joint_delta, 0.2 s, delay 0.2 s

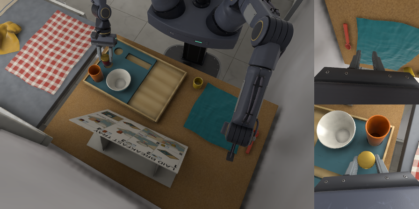R joints 50 29 18 127 -11 -7 -45, 417 -331 856, 52 13 -85, 24 -97 0, 42. L joints 7 59 -9 55 -24 82 -5, 550 347 884, -34 14 -93, -8 -99 -12, 30. Torso joints 537. Base. Camera 879 165 1792, -33 -17 -93, -38 92 -3

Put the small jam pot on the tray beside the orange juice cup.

R500510495498498492497493
